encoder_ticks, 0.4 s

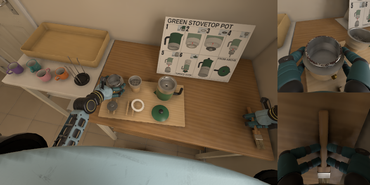R joints -1 59 -13 74 62 -70 79, 374 -529 -1, 0 0 -100, 6 -100 0, 10, tips 19 -13 108, 19 13 108, -19 13 108, -19 -13 108. L joints -23 9 -3 110 32 -29 60, 471 186 61, 81 -29 -50, -34 -94 -1, 84, tips 19 50 131, 19 -51 132, -19 -53 132, -19 52 132. Torso joints 843. Base. Head 8 62. Camera 116 7 674, 46 7 -88, 14 -99 0
2040,2720,1900,2895,2754,1247,2951,10,19,-13,108,19,13,108,-19,13,108,-19,-13,108,1784,2150,2016,3299,2413,1713,2735,84,19,50,131,19,-51,132,-19,-53,132,-19,52,132,843,0,0,2048,2139,2753

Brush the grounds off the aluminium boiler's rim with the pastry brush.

1953,2806,1915,3113,2786,1229,2851,0,19,-7,105,19,4,102,-19,4,102,-19,-4,102,1842,2402,1968,3356,2590,1643,2625,68,19,34,132,19,-27,131,-19,-27,132,-19,26,132,843,0,0,2048,2139,2753
